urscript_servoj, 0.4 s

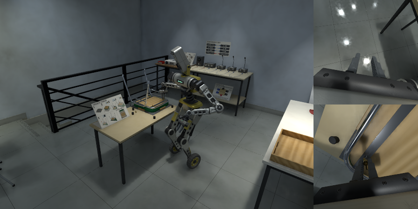R joints -54 3 69 117 -129 92 -121, -29 -501 739, 0 0 -100, 92 -39 0, 14. L joints -22 55 -19 128 -164 56 41, 329 268 720, 52 -7 -85, -14 -99 0, 34. Torso joints 374. Base. Camera 1430 1507 1720, -51 -76 -40, -83 56 0
servoj([-0.9497, 0.0606, 1.2125, 2.0418, -2.2573, 1.6105, -2.1063]) # right
rq_move(223) # right
servoj([-0.3853, 0.9529, -0.3369, 2.2337, -2.8601, 0.9766, 0.7154]) # left
rq_move(177) # left
set_torso([0.374])
set_base([0.000, 0.000, 0.0000])

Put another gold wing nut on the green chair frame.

servoj([-0.9219, 0.0627, 1.1544, 1.9718, -2.3030, 1.5422, -2.1238]) # right
rq_move(255) # right
set_base([0.000, 0.000, -0.0002])
